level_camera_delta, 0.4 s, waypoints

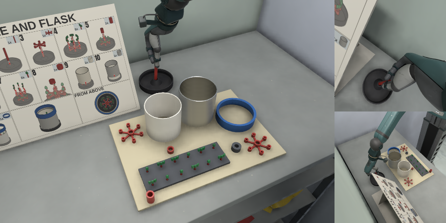R -46 491 704, -3 96 -27, -39 23 89, 3, tips 12 26 126, 20 42 117, 5 46 119. Base. Camera 573, 0 72 70, 100 1 0

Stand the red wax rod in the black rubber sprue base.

R500510500500500500498t500503500i500499499m500499499 B500500500
